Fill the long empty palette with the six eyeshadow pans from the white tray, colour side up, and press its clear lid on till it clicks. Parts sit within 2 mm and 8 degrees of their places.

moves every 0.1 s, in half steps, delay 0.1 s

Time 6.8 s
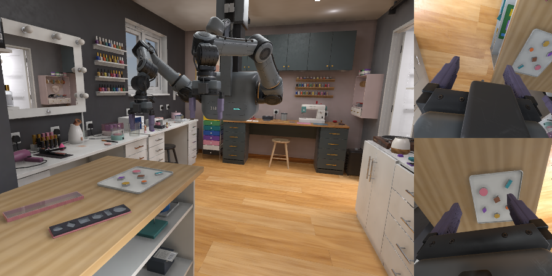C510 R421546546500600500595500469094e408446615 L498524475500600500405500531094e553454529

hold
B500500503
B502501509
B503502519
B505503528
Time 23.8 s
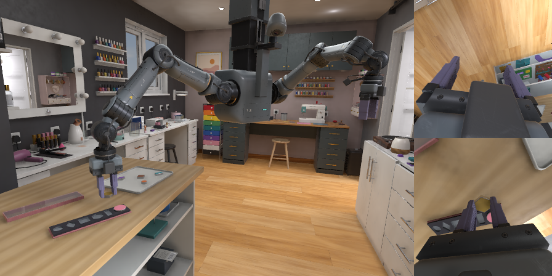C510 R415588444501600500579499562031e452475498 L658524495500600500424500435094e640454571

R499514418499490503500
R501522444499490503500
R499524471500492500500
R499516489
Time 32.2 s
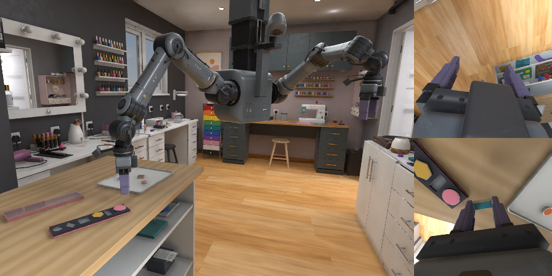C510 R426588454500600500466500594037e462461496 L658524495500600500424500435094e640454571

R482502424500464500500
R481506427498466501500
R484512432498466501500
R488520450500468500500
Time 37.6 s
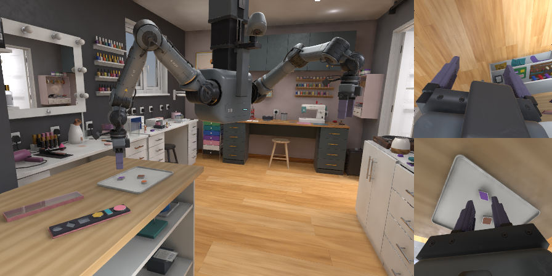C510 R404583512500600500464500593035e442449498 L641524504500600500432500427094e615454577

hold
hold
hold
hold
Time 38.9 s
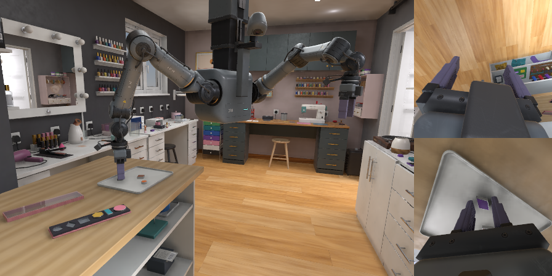C510 R405596512500600500465500593035e435459495 L641524504500600500432500427094e615454577

hold
R500498500500500500483
hold
hold
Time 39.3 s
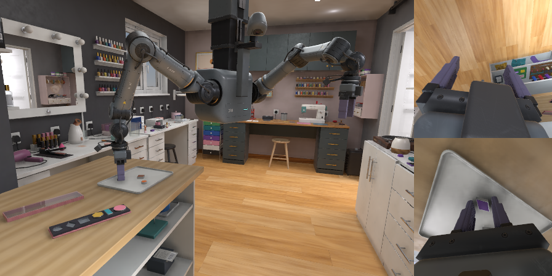C510 R405597512500600500465500594035e435459495 L641524504500600500432500427094e615454577

hold
hold
hold
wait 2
R499480494500498500500
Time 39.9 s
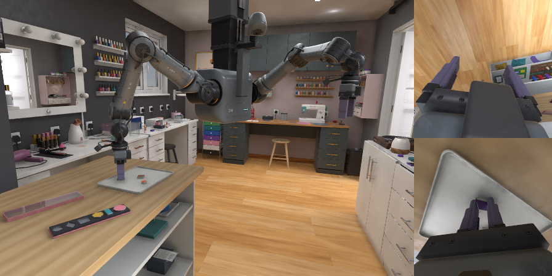C510 R405596512500600500465500594021e435459495 L641524504500600500432500427094e615454577

R499460480500492500500
R497460450500480500500
R497472426502468499500
R496484411502464499500
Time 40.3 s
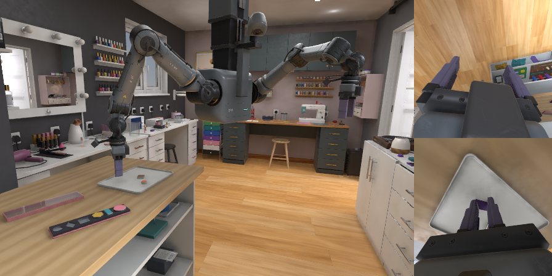C510 R404589502500600500451500587021e441453495 L641524504500600500432500427094e615454577

R496494406500464500500
R496498406500464500500
R496500406500462500500
R497500408500462500500
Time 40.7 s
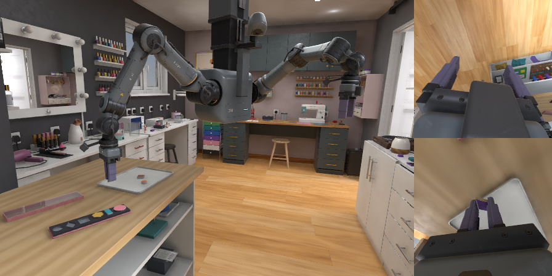C510 R403588481500600501429500570021e445454491 L641524504500600500432500427094e615454577

R497500408500464500500
R496500406497464499500
R498500405497464499500
R496500406500464500500
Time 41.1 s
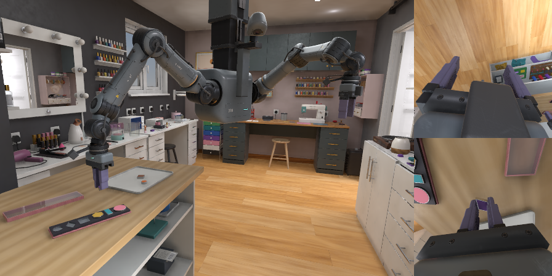C510 R403588461500600500412500547021e446458486 L641524504500600500432500427094e615454577

R496500406500464500500
R496500406498464501500
R496500406498464501500
R497500408500464500500
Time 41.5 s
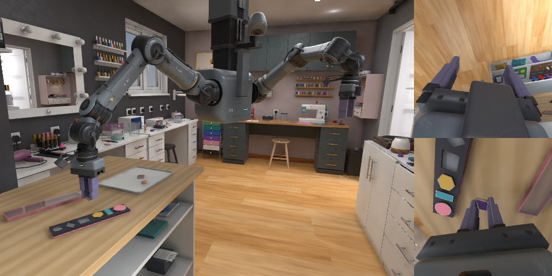C510 R402588440500600500402500521021e446466481 L641524504500600500432500427094e615454577

R497502408500464500500
R498506410498464501500
R497512417498464501500
R497520441500468500500
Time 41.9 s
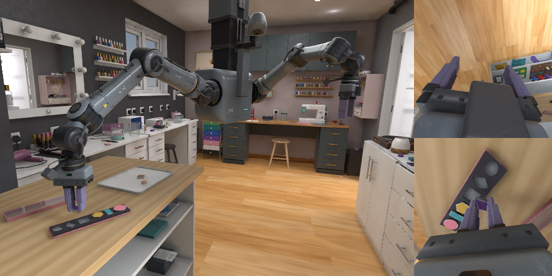C510 R401589420500600500400500493021e445479476 L641524504500600500432500427094e615454577

R497524468500474500500
R500516487498486501500
R500506496
hold
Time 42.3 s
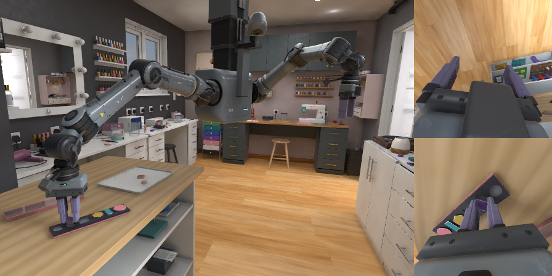C510 R401593416500600500402500481021e445485475 L641524504500600500432500427094e615454577

hold
hold
R500504500500498500500
R500508500
R500510500
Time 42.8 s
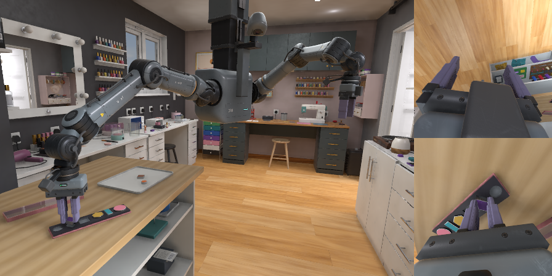C510 R401593416500600500402500480021e445486474 L641524504500600500432500427094e615454577

R500510500
R498510501
R498508501500500500506
R500506500
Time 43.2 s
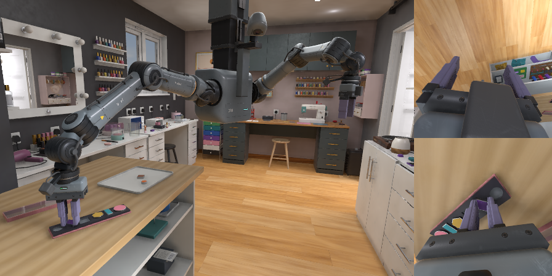C510 R401595416500600500402500480021e444488474 L642524504500600500432500427094e615454577

hold
hold
hold
hold
R503480505
